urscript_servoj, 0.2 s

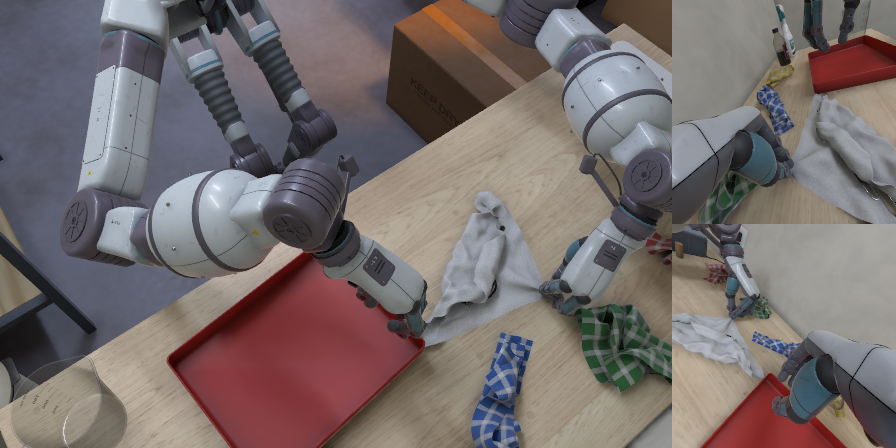R joints 101 40 -37 98 60 -91 16, 844 -224 980, 0 1 -100, 93 38 0, 27, tips 22 34 153, 30 81 154, 6 82 154. L joints 119 22 -72 53 104 -73 -32, 954 55 879, -17 -9 -98, -48 88 0, 0, tips 19 -50 153, 30 -59 154, 4 -60 154. Torso joints 277. Base. Camera 1067 -472 1790, -41 29 -87, 58 81 0
servoj([1.7578, 0.7035, -0.6372, 1.7049, 1.0487, -1.5905, 0.2808]) # right
rq_move(198) # right
set_thumb([0.022, 0.034, 0.153]) # right
set_index([0.030, 0.081, 0.154]) # right
set_middle([0.006, 0.082, 0.154]) # right
servoj([2.0794, 0.3926, -1.2506, 0.9203, 1.8180, -1.2656, -0.5564]) # left
rq_move(255) # left
set_thumb([0.019, -0.050, 0.153]) # left
set_index([0.030, -0.059, 0.154]) # left
set_middle([0.004, -0.060, 0.154]) # left
set_torso([0.277])
set_base([0.000, 0.000, 0.0000])

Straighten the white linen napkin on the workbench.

rq_move(197) # right
set_thumb([0.021, 0.034, 0.153]) # right
set_thumb([0.023, -0.060, 0.148]) # left
set_index([0.029, -0.061, 0.153]) # left
set_middle([0.006, -0.065, 0.153]) # left
